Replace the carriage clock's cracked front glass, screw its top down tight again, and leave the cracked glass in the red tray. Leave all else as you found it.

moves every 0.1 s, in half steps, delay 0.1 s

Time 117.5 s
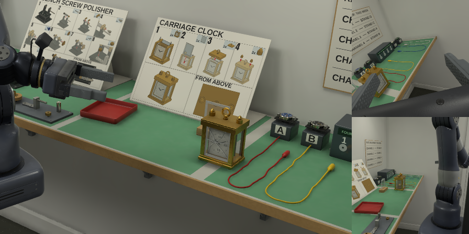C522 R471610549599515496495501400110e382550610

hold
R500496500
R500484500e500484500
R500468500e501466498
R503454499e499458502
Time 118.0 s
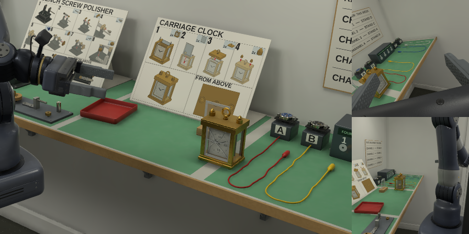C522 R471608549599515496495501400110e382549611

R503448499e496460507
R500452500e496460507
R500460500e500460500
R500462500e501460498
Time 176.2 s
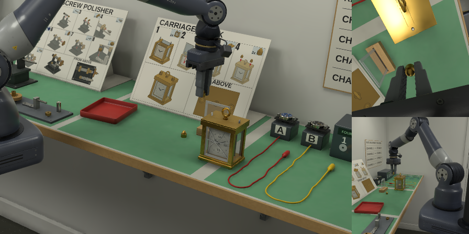C522 R526641633500600499424499435016e453548609

R475512546501588498500
R475516541498586499500
R475520541498586499500
R478522540500588500500
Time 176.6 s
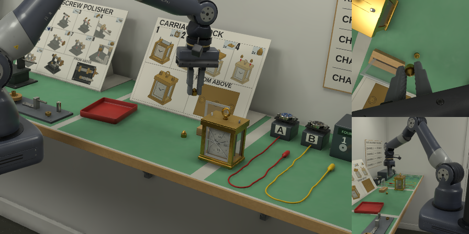C522 R521644643500600499400500495016e451548614

R479526538500588500500
R480532535498588499500
R480536535498590499500
R482540531501590498500
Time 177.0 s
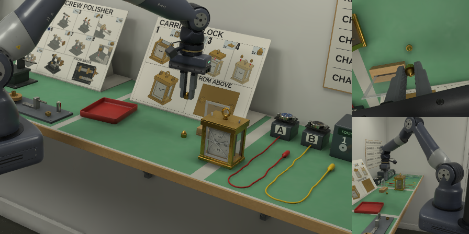C522 R517650650499600499414500551016e451550617

R485542526501592498500
R486546520499592497500
R489548517498590499500
R491550513500588500500
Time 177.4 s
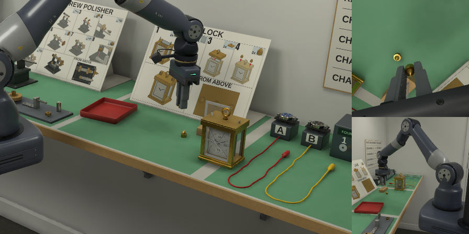C522 R514660656500600499466500594016e453553622

R493550510501582498500
R493548505501562498500
R496544503500542500500
R497538501500524500500
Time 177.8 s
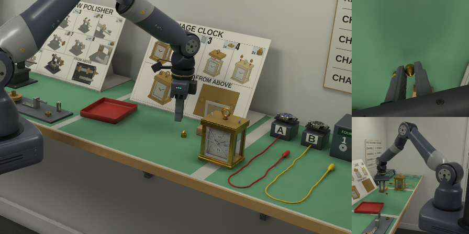C522 R513671658499600500519500598016e456558625

R500530500501510498500
R498526499
R498520499
R498510499500500500500
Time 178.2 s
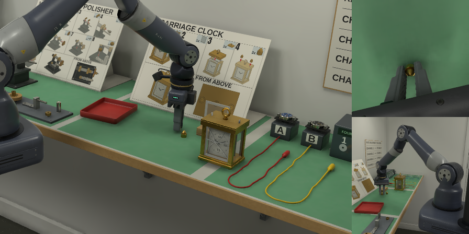C522 R513678658500600500526500596016e458562626

hold
hold
R499502497500500500510
R499502497500500500506
hold
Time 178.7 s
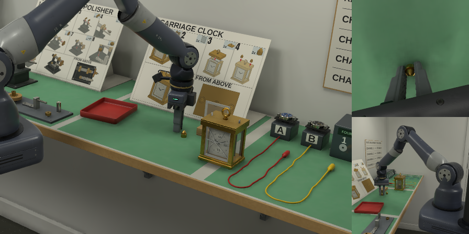C522 R513679658500600500527500596017e459563627

hold
R498484499
R498460499
R499440497501504498500
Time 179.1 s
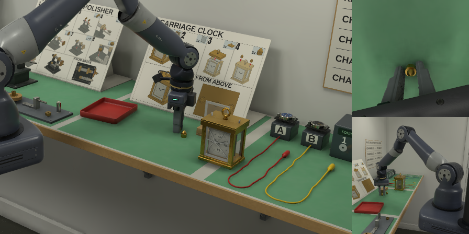C522 R513677658500600500527500596022e458561626

R503428495503512495500
R507422486507528490503
R512416477515550483500
R519414462525566481504
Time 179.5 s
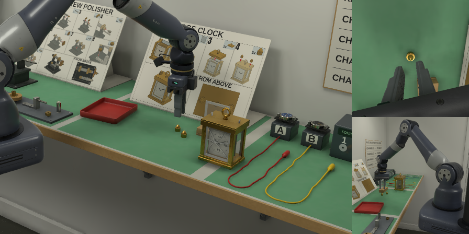C522 R514661656506600504541494591025e450550620

R527420446534574481500
R533428434543578486500
R533438425548576493500
R537448418554574500505
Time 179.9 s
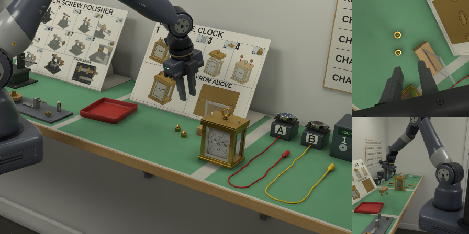C522 R519646646523595520577470557027e443540609

R537460413560570505500
R537468413561564513500
R535474417561558517500
R532480427559550521503
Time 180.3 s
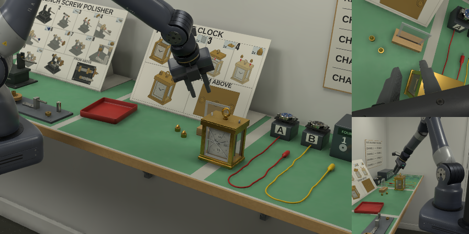C522 R528636625537581546593465487032e441537591

R527486433553540524500
R524488438543530521500
R521492445534522517500
R517494453521514513500
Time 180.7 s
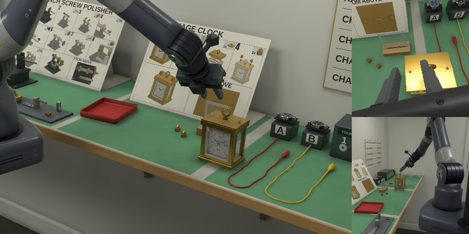C522 R534634610540567562588492453035e447541581

R513496460510506507500
R508498470505502503500
hold
hold
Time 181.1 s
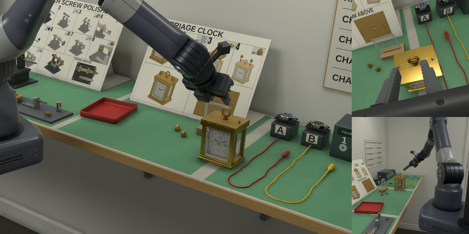C522 R537633603540564566586500448035e449543578

R499500502
hold
R504508506500502500500
R512526521498504499500
R517536529498504499500
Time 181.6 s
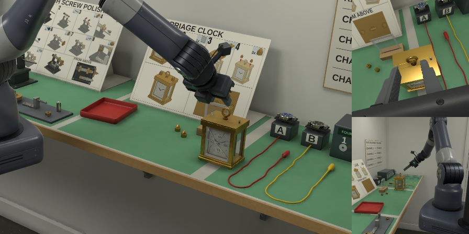C522 R538634603540564566585500448035e449544578

R515532528
R513526522500502500500
R512522521
R511520519
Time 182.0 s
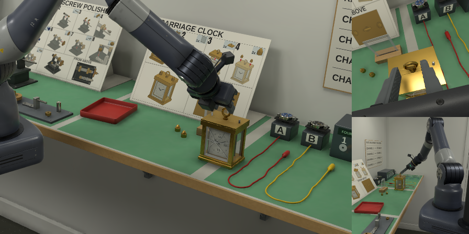C522 R542642610542564564584500446035e455548581

R512518517
R506516514
hold
hold
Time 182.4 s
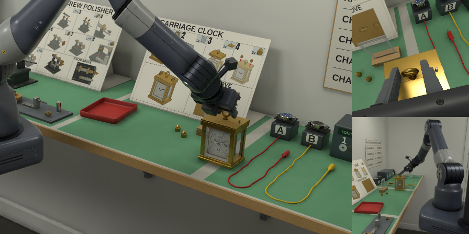C522 R544646613542564564584500446035e458551582

hold
R500498500499500497465
hold
R498498499500500500500
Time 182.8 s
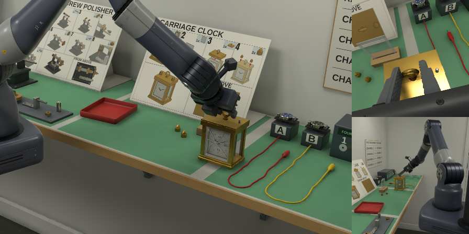C522 R544646613542564564584499446026e458551582

R498498499
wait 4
R498482499
R498466499
R498456499
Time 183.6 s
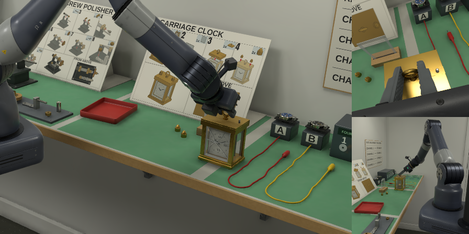C522 R544645613542564564584499446025e457550582

R497454501
R486442506
R470434512
R441458524
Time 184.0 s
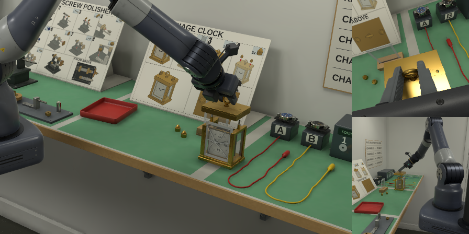C522 R543635614542564564584499446025e452545583

R416492534500498500500
R411526538
R419550533500498500500
R436572526500496500500
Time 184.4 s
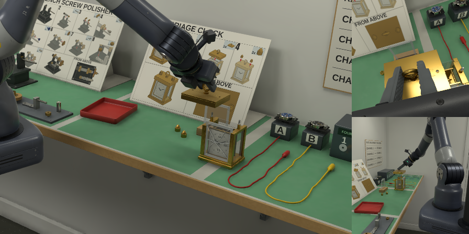C522 R527632620542564564584499446025e441537586

R450586520
R464598513502498501500
R476596508
R486588506500498500500
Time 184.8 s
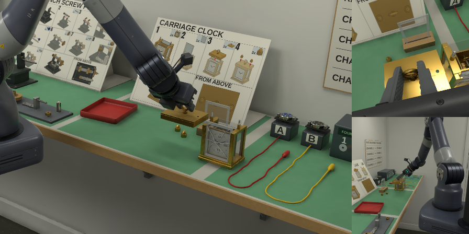C522 R516650625541565565585499448025e447541587

R492576503
R496556500
R496538498
R498526499
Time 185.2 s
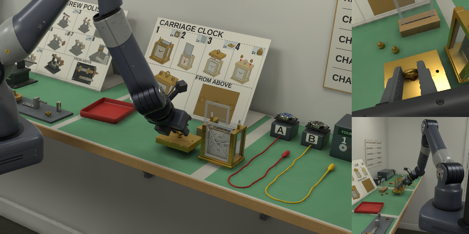C522 R514668625540565565586499449025e459551587

R498520499
hold
R498500499
hold
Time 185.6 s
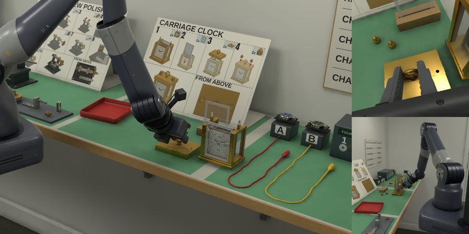C522 R514672625540565565586499449025e462555587

hold
R498500499500500500511
hold
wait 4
R499498502
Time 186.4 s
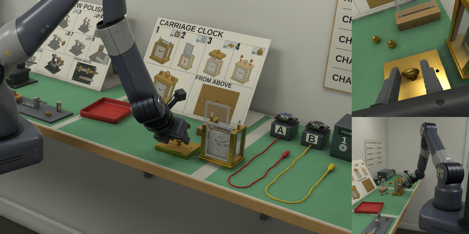C522 R514672625539565565586499449036e462555587

hold
R497486496
R494462490
R492442485500500500504
